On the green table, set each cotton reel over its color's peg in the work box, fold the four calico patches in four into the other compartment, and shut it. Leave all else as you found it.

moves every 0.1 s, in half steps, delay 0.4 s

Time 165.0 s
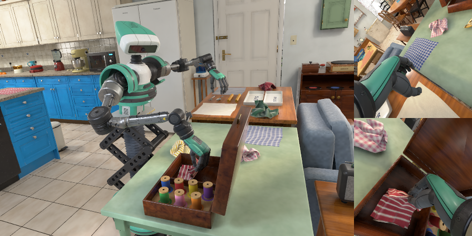C519 R511626467484598507592518464000t514535625i521550626m504550627r488547621l472549609e415578494 L555588626500600500438500578060t515491625i521416625m504416625r488416622l472413609e505555721

R513512495
R507506496
R502502500
hold
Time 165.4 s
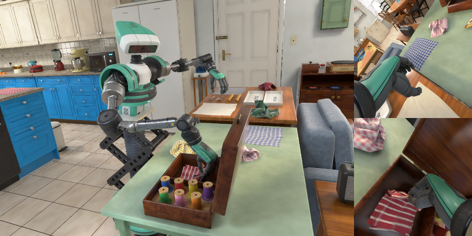C519 R516631465481598508591520464000t514535625i521550626m504550627r488547621l472549609e423582496 L555588626500600500438500578060t515491625i521416625m504416625r488416622l472413609e505555721

hold
hold
hold
hold
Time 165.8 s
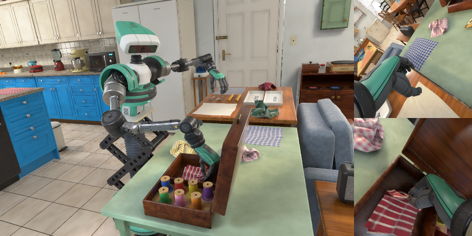C519 R518633464481598508591521464000t514535625i521550626m504550627r488547621l472549609e426583497 L555588626500600500438500578060t515491625i521416625m504416625r488416622l472413609e505555721

Rt502513496i499494498m500496498r500502501l500502500
Rt502506498i500502500m499504499r499508501l499508501
Rt501498499i500513501m499513500r500515500l499514501
Rt501494500i500514501m500513500l499514500
Rt501492500i500512499m500510499r501509500l501510499
Rt500496500i500505499r500505500
Rm500501499
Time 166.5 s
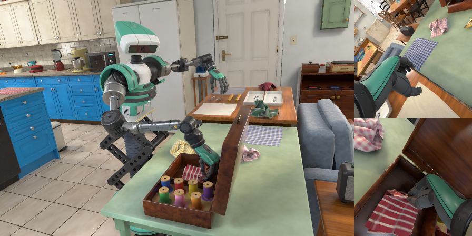C519 R518633464481598508591521464001t514536625i521551626m504553626r487552622l471554610e426583497 L555588626500600500438500578060t515491625i521416625m504416625r488416622l472413609e505555721

hold
hold
hold
hold
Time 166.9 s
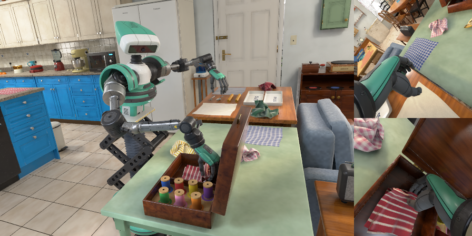C519 R518633464481598508591521464020t515529624i521564626m504565625r488564622l472566609e426583497 L555588626500600500438500578060t515491625i521416625m504416625r488416622l472413609e505555721

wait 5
R505496497497500495500
R511490496493500485500
R511476496492500479500
R511460496492500479500
R507446496494500483500
R502440502496500489500
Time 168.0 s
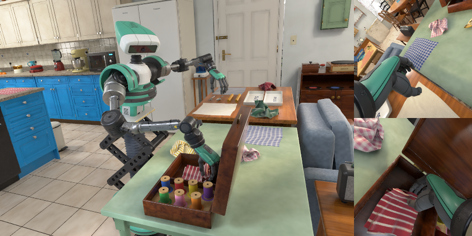C519 R518633464482598507591519464020t515529624i521564626m504564625r487565621l472566609e426583497 L555588626500600500438500578060t515491625i521416625m504416625r488416622l472413609e505555721

R496440511496498493500
R491444524499496496500
R485450536500496498500
R482454541500496500500
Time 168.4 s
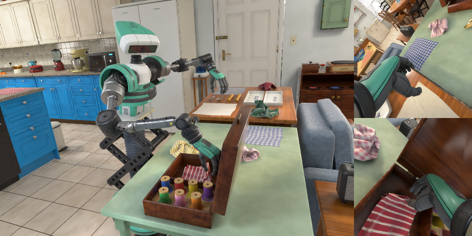C519 R521626463496600502593504464020t515529624i521564626m504564625r487565621l472566609e421582496 L555588626500600500438500578060t515491625i521416625m504416625r488416622l472413609e505555721

R481456545500494500500
R481458545502494500500
R484462540502494500500
R485466536500494500500
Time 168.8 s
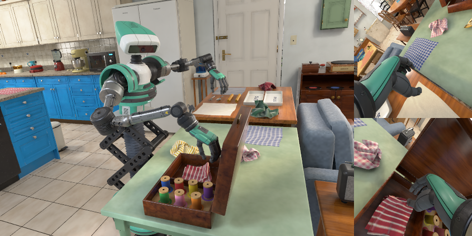C519 R520614467500600500594500465020t515529624i521564626m504564625r487565621l472566609e416578494 L555588626500600500438500578060t515491625i521416625m504416625r488416622l472413609e505555721

R488472529
R492480520
R496490511502498502500
hold
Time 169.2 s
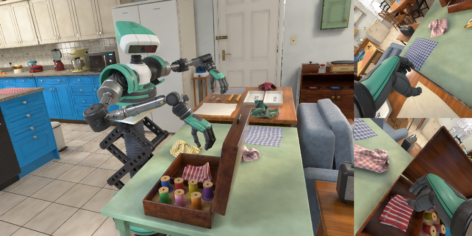C519 R516605476500600500595500469020t515529624i521564626m504564625r487565621l472566609e410573493 L555588626500600500438500578060t515491625i521416625m504416625r488416622l472413609e505555721

hold
hold
hold
R512498518t500494500i500506500m500506500r500506500l500506500 L512506491500496500500t500495500i500506500m500506500r500506500l500506500
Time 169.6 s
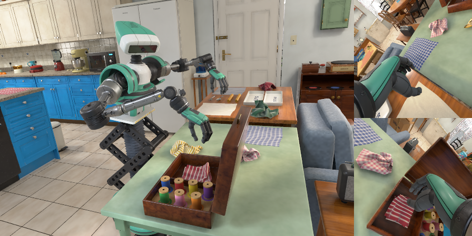C519 R514601481500600500596500471020t515529624i521564626m504564625r487565621l472566609e408571492 L555588626500600500438500578060t515491625i521416625m504416625r488416622l472413609e505555721

R527498539500502500500 L526514480500492500500t500489500i500511500m500511500r500511500l500511500
R544500562500504500500 L542524469500488500500t500489500i500512500m500512500r500512500l500511500
R555500576500506500500 L551528461500484500500t500491500i500505500m500505500r500505500l500504500
R559500584500506500500 L556530457500482500500t500497500i500504500m500504500r500503500l500504500
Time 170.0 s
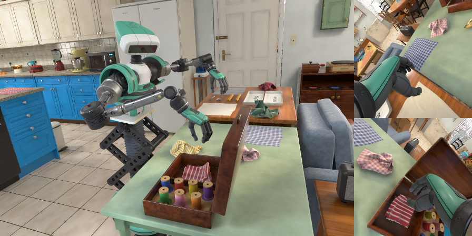C519 R514601481500600501596500472020t515529624i521564626m504565625r487565621l472567609e409571492 L555588626500600500438500578060t515490625i521416625m504416625r488416622l472414609e505555721

R557498586498506498500 L556530457500482498500i500502500m500501500r500502500
R557498586498506498500 L554530458500484498500t500495498i499505499m500504499l500502500e534510450
R559500584500506500500 L554530458500484498500t500498500i500501500m500501500
R564504579 L556528457500482498500i500499500
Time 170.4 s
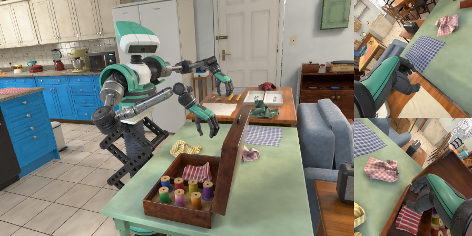C519 R524601495500600501595501469031t515524624i521570626m504570625r487571622l472572609e418578494 L564593619499600501430499572036t515478625i521428625m504427625r488427622l472425609e512558715

R569508575500504500500 L556532457500482498500
R575514566500506500500 L556530457500482498500
R580520559 L557530459498482498500
R583524552500504498500 L557530459498484498500
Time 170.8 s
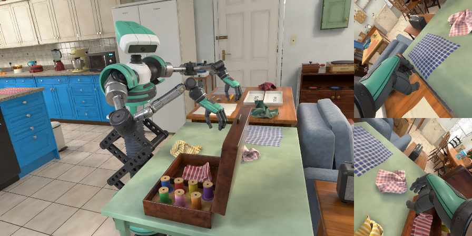C519 R536601513500600500594500465032t515524624i521570626m504570625r487571622l472572609e435584499 L576600610499600501422499563030t515476624i521431625m504430625r488429622l472427609e519561703

R584524550500504498500 L555532460500484498500
R584524548500504498500 L555534462500486498500
R584526548500504498500 L556536466500490498500e513506434
R584530548500504498500 L557540470e510504432
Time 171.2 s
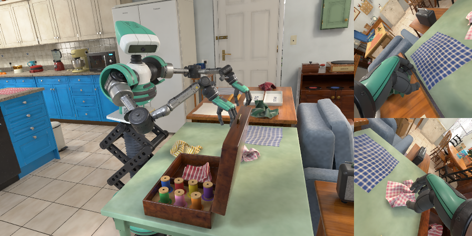C519 R552605526499600501592501462032t515524624i521570626m504570625r487571622l472572609e452586508 L588606602499600500415500552032t515476625i521429625m504430625r488429622l472427609e525564691

R581536546500504498500 L555542472500498498500
R569554536 L546550478
R552574526499502496500 L536560484
R533584513 L523564491499500496500
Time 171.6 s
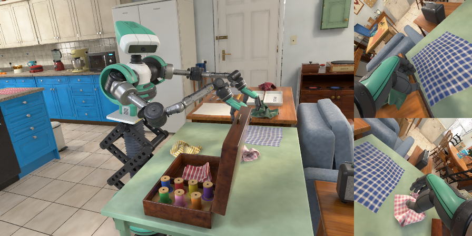C519 R570610536499600500591501459032t515524624i521570626m504570625r487571622l472572609e467585521 L600614594500600500411499545032t515476625i521429625m504430625r488429622l472427609e528567676

R520582506 L509560496499500494500
R510566500 L502548500
R506548501500500498500 L500534500
R504524499 L500516500498500498500
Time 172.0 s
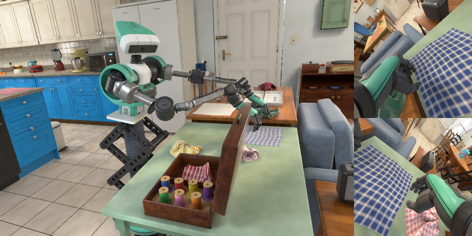C519 R583622544500600500590500457032t515524624i521570626m504570625r487571622l472572609e478582534 L609625589500600500411500545032t515476625i521429625m504430625r488429622l472427609e528569663

R502510500500500498500 L500506500
hold
hold
hold
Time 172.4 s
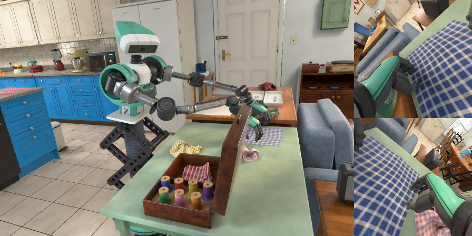C519 R586635545501600500590499457032t515524624i521570626m504570625r487571622l472572609e479585540 L610634589502600500411502545032t515476625i521429625m504430625r488429622l472427609e527574660

hold
R498498500
hold
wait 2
R500506500 L500504500
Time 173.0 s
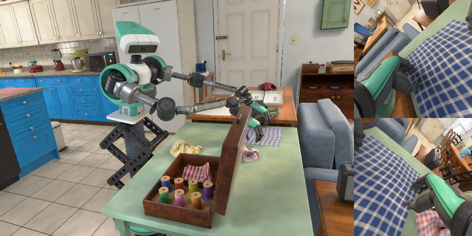C519 R586635544502600500590498457032t515524624i521570626m504570625r487571622l472572609e479585540 L610635589502600499411503545032t515476625i521429625m504430625r488429622l472427609e527574660

R502516498 L500514500
R502518498 L500518500
R500514498 L500512500
R500510500 L500510500
hold
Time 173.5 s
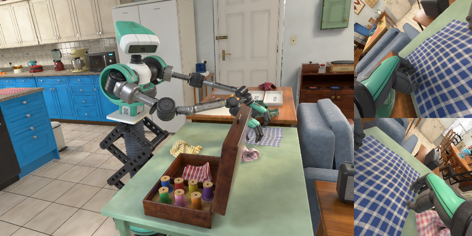C519 R586636544502600500590498457032t515524624i521570626m504570625r487571622l472572609e479585540 L610635589502600499411503545032t515476625i521429625m504430625r488429622l472427609e527574660

Lt501501500
Rt501499501
Rt502499501
Lt501501500
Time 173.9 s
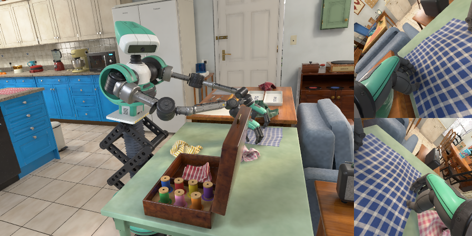C519 R586638544502600500590498457031t514524624i521570626m504570625r487571622l472572609e479585541 L610636589502600499411503545032t514476625i521429625m504430625r488429622l472427609e526575659

R500510498 L502508500
R500508498t502498500
hold
hold
hold
Rt502498501
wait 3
R500510500500500502500t502497501 L500508500502500502500t502500500
R500510500501500504500
L500508500500500502500t501500501
R500508500t502497500
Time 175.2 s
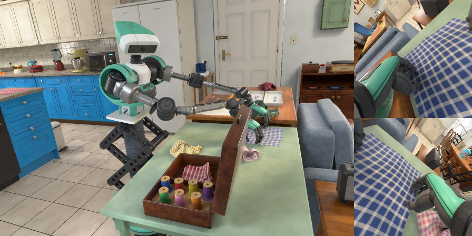C519 R586637544502600500590498457031t515524624i521570626m504570625r487571622l472572609e479585541 L610637589502600499411502545033t515477624i521429625m504430625r488429622l472427609e527575658

Rt502497500
hold
Ri499500500 Lt501501500
hold
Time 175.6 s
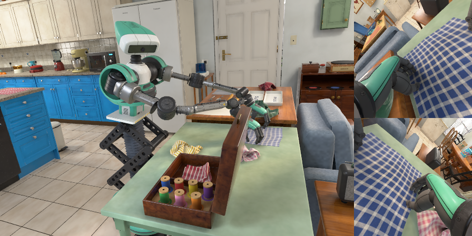C519 R586638544500600500591500457031t515524625i521570626m504570625r487571622l472572609e480584542 L610637589501600499411501545032t515476624i521429625m504430625r488429622l472427609e527575658

hold
Rt500502500i500497500m500497500r500497500l501496500 Lt500497500i500503500m500504500r500504500l500503500
Rt499505500i500495500m500496500r500495500l501495500 Lt500495500i500504500m500505500r500505500l500505500
Ri500495500m500496500r500495500l500495500 L502508500500500502500i500504500m500505500r500506500l500505500
Rt499505500i500494500m500496500r500495500l500495500 Lt500495500i500504500m500505500r500506500l500505500
R502510498t500505500i500494500m500496500r500495500l500495500 Lt500495500i500504500m500505500r500506500l500505500
Rt500505500i500494500m500496500r500495500l500495500 Lt500495500i500504500m500505500r500506500l500506500
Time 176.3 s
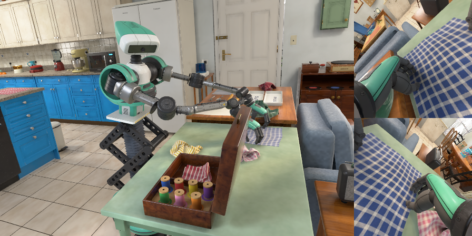C519 R586638544500600500591500457030t516523624i521569625m504569625r487569622l472570609e479584542 L610637589501600499411501545030t515476624i521431625m504432625r488432622l472429609e527575658

Rt500505500i500494500m500495500r500495500l500495500 Lt500494500i500504500m500505500r500506500l501506500
R500510498t500506500i500494500m500495500r500495500l500495500 Lt500494500i500504500m500505500r500506500l501506500
Rt500506499i500494499m500495500r500495500l500495500 L502510500t500493499i500505500m500505500r500506500l500506500
R500508498t500507499i500494499m500495500r500495500l500495500 Lt501493499i500505500m500505500r500506500l500505500
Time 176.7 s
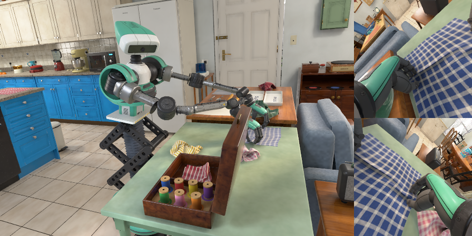C519 R586638544501600500590500457020t515528625i521562626m504563625r487562622l472564609e480584542 L610637589500600500411500545019t515472625i521436625m504438625r488439622l472436609e526575657

Rt500506500i500494500m500495500r500495500l500495500 Lt501493500i500505500m500505500r500506500l500506500
R502508498m500495500r500495500l500494500 Li500505500m500505500r500505499l500506500
Rt500505500i500495499m500495500r500495500l500494500 L500508502t500494500i500505500m500505500l500505500
R502510498t500507499m500495500r500495500 Lt500492500i500506500m500505500
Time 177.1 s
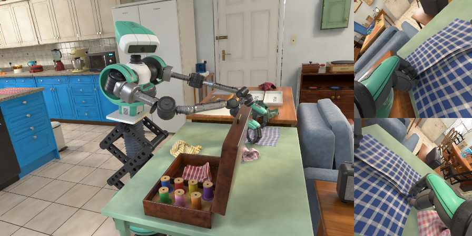C519 R586638544500600500590500457008t515533625i521554625m504557625r487556622l472557609e480584542 L610637589500600500411500545008t514466625i521442625m504445625r488447622l472443609e526575657

Rt500503499m500495500 Lt500491499i500506499r500501500
Rt501508498i500496499m500499499 Lt501493498i500503499
R500510498t501513496i500493497m501498498 Lt501486496i499507498m501505498
Rt502516495i499492497m501498498 Lt501482494i499508497m501506497
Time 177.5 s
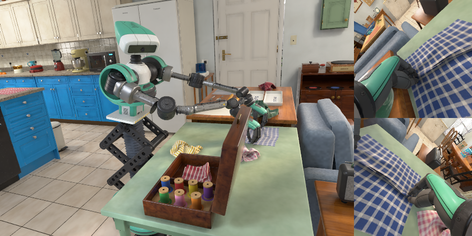C519 R586637544500600500590500457000t515536625i521550626m504552626r487550622l472550610e480584542 L610636589500600499411500545000t514462626i521447626m504450626r488452621l472450610e526575657

Lt501480494
hold
L500510502
Lt502484495i499507497
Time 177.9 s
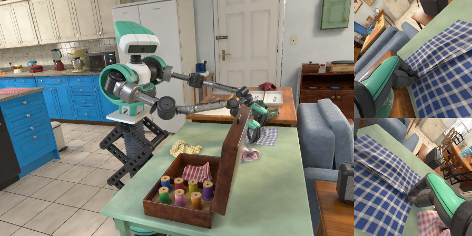C519 R586637544500600500591500457000t514537625i522549625m504550625r487547622l472549609e480584542 L610636589500600499411501545000t515461626i521451625m504451626r488453621l472451610e526575657

hold
L500502502
L500492502
L502486502
L502484500t501488496i499506498m500505498
Lt501490497i499505498
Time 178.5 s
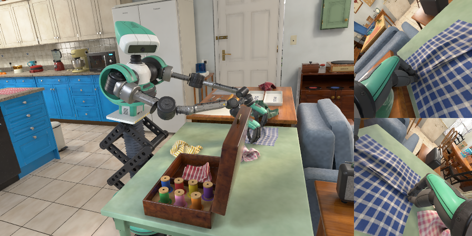C519 R586637544500600500591500457000t514537625i521549625m504550625r487547622l472549609e480584542 L610636589501600499411501545000t514458626i522451625m504451626r488453621l472451610e526575657

L500498500
Lt502489497i499506498
hold
hold
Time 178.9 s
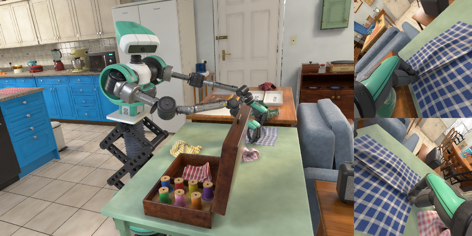C519 R586637544500600500591500457000t514537625i521549625m504550625r487547622l472549609e480584542 L610634589500600500411500545000t514457625i522450625m503451627r488453621l472451610e527574658

hold
L502502500t502488496
L502504498
Li499506498
Lt502487496
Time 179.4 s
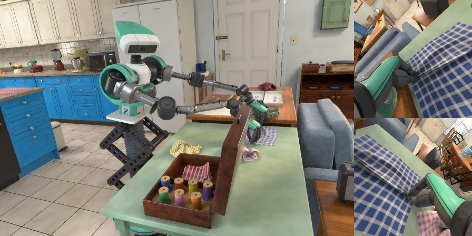C519 R586637544500600500591500457000t514537625i521549625m504550625r487547622l472549609e480584542 L610634589500600500411500545000t514458626i522451625m503452627r488453621l472451610e527574658

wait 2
Lt502490497i499504499m501502498r500497501l499498500
Lt501505500i500490502m500489500r499491501l497491502
Lt501523500i500475501m500478500r499474502l498473501
Lt502526500i500472501m501472500r499473500l501469499
Lt500524499i499477498m501481499r501481499
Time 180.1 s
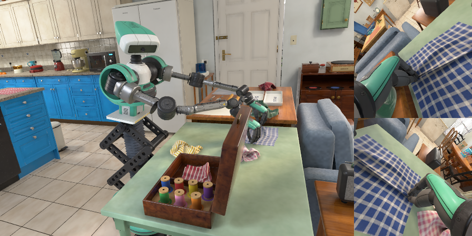C519 R586637544500600500591500457000t514537625i521549625m504550625r487547622l472549609e480584542 L610634589500600500411500545000t514457625i522451625m503452627r488453621l472451610e527574658

Li499488498m501487499r501490499l502490498
Lm500494499r501493499
hold
Ll500499500
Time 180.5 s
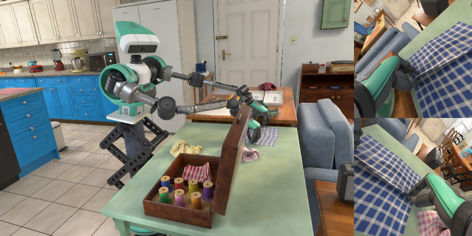C519 R586637544500600500591500457000t514537625i521549625m504550625r487547622l472549609e480584542 L610634589500600500411500545030t515475626i522430627m503431627r486430623l470426611e527574658

hold
hold
hold
hold
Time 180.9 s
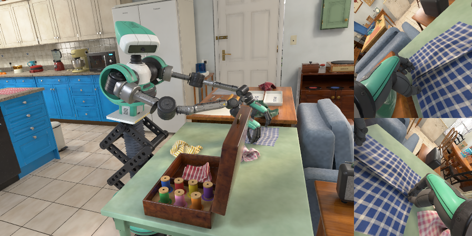C519 R586637544500600500591500457000t514537625i521549625m504550625r487547622l472549609e480584542 L610634589500600500411500545054t515487625i521419625m504418625r488419622l472416609e527574658

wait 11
L502506500t501499500i500501500r500502500l500503500
L502514500502500498500t501494499i500503500m500501500
L502518500t500499500i500501500m500500501r500502500
L502514500500498498500t500495500i500503500m500502500
L502510502t500501500i500501500m500502500
L502510502500500500500
Li500499500
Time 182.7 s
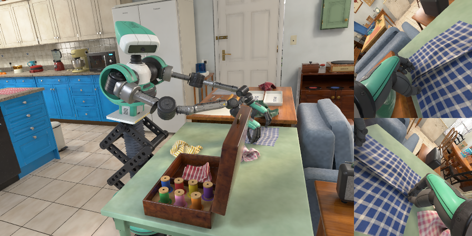C519 R586637544500600500591500457000t514537625i521549625m504550625r487547622l472549609e480584542 L610635589501600500411501545052t515486624i521420625m504418625r488419621l472418609e527574657

Lt500502500
hold
hold
hold
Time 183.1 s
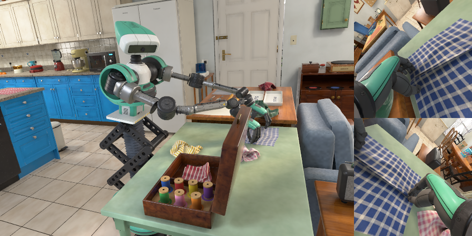C519 R586637544500600500590500457000t514537625i521549625m504550625r487547622l472549609e480584542 L610637589502600500410502544049t515485624i521421625m504420625r488420621l472418609e526575657

Lt499501500
hold
L500508502t499502501
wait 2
Lt499500500i500502500m500502500r500502500l500502500
Lt500496500i500505500m500505500r500505500l500506500
L500510502502500502500m500505500
Lt500495500i500505500m500505500r500505500l500506500
L502508502t500495500i500505500m500505500r500505500l500506500
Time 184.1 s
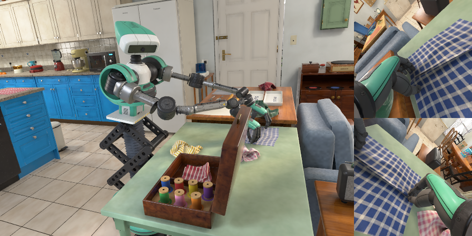C519 R586637544500600500590500457000t514537625i521549625m504550625r487547622l472549609e480584542 L610637589501600500410501545049t515485625i521421625m504421625r488420621l472418609e526575657

Lt500495500i500505500m500505500r500505500l500505500
Lt500495500i500505500m500505500r500505500l500505500
Lt500494500i500505500m500505500r500505500l500505500
L502510500t500494499i500505500m500505500r500505500l500505500
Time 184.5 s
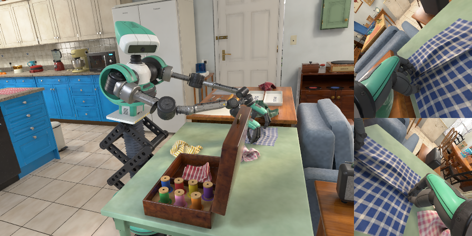C519 R586637544500600500590500457000t514537625i521549625m504550625r487547622l472549609e480584542 L610637589501600500410500545041t515482625i521426625m504427625r488426622l472426609e526575656

Lt500493499i500505500m500505500r500505500l500505500
Lt500493500i500505500m500505500r500505500l500505500
L500508502i500505500m500505500r500505500l500505500
Lt500495500i500505500m500505500r500505500l500505500
